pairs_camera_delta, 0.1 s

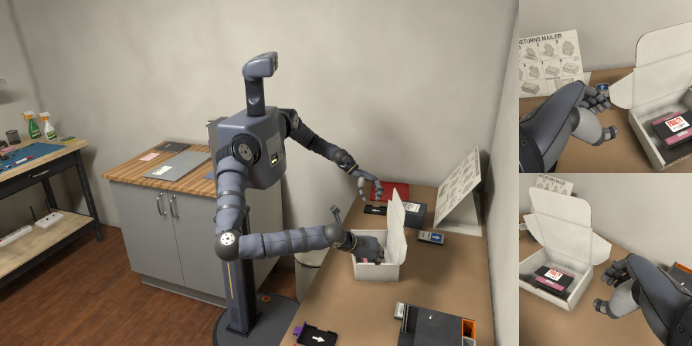R 356 271 1299, 17 58 80, 98 -14 -11, 35, tips 15 22 125, 21 72 125, 4 72 126, -12 72 121, -28 75 109. L 477 107 1651, 10 99 -10, -97 12 20, 35, tips 15 -22 125, 21 -72 126, 4 -72 126, -12 -73 122, -28 -75 109. Base. Camera 1789, -7 -91 -41

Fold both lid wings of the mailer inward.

R: position x=+25 y=-5 z=-10 rotation rx=+6.5 ry=+6.3 rz=+3.2 grip=+1 thumb thumb_x=+0 thumb_y=+0 thumb_z=+0 index index_x=+0 index_y=+0 index_z=+0 middle middle_x=+0 middle_y=+0 middle_z=+0 ring ring_x=+0 ring_y=+0 ring_z=+0 little little_x=+0 little_y=-1 little_z=+0 | L: position x=+5 y=-9 z=+2 rotation rx=-6.4 ry=-5.8 rz=-0.6 grip=+1 thumb thumb_x=+0 thumb_y=+0 thumb_z=+0 index index_x=+0 index_y=+0 index_z=+0 middle middle_x=+0 middle_y=-1 middle_z=+0 ring ring_x=+0 ring_y=+0 ring_z=+0 little little_x=+0 little_y=+0 little_z=+0 | base forward=+0 left=+0 turn_left=+0.0
